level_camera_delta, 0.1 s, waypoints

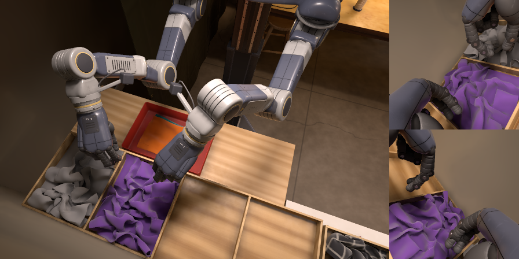R -214 581 235, 6 100 -7, 17 -8 -98, 15, tips 15 33 123, 24 62 125, 6 63 125, -10 40 66, -21 39 59. L -63 582 196, -7 100 0, 74 5 67, 33, tips 15 -23 124, 24 -70 126, 6 -71 125, -10 -41 66, -22 -39 60. Base. Camera 1092, -1 89 46, 100 1 0

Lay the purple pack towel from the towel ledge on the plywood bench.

R496511480500504498501t500497501i500501501m500501501r500500501l500500501 L496512494504490503501t500500501i500500500m500500501
